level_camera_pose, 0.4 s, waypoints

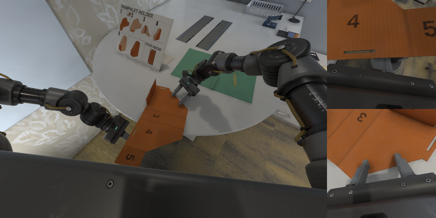R 77 553 428, -63 69 -36, -49 0 87, 61. L -137 562 183, 69 64 -34, -44 0 -90, 0. Base. Head 6 57. Camera 1619, 0 84 54, 100 0 0
R519638357437569464451500587061 L466640296569564466456500410000 B500500500 E500500

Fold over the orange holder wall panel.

R519642357438570465451500587061 L468616303569564466456499410000 E501500
